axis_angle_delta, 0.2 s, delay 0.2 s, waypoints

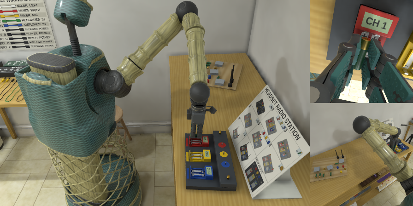R 9 -703 74, -1 2 -100, -92 -39 0, 13. Base. Camera -880 -1000 901, 71 41 -57, 47 -88 -5

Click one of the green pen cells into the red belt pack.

position: 0.0 -0.1 -0.9; rotation: 0.03 0.14 0.99 0.8; gripper: 0.8
base: 0.0 0.0 0.0
